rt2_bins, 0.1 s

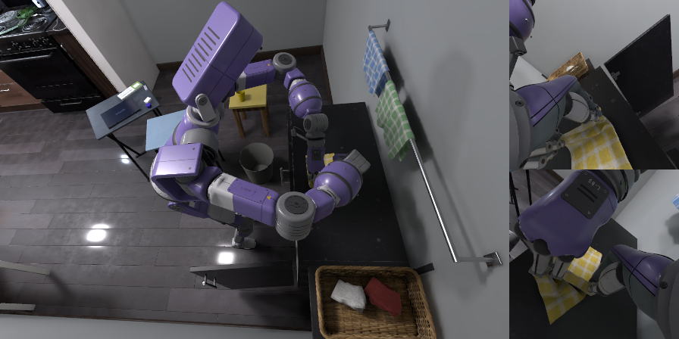R 537 -45 874, 0 -12 -99, 1 99 -12, 0, tips 13 39 125, 17 52 126, 4 49 126, -12 47 122. L 437 -54 876, 0 -13 -99, 1 99 -13, 0, tips 12 -43 125, 22 -46 124, 4 -51 126, -13 -47 122. Base. Camera 349 -537 1750, -14 52 -84, 99 3 -15

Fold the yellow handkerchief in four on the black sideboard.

0 128 123 125 131 128 128 255 128 128 128 128 128 128 128 128 128 128 128 128 128 122 125 130 128 128 255 128 128 128 128 128 128 128 128 128 128 128 128 128 128 128
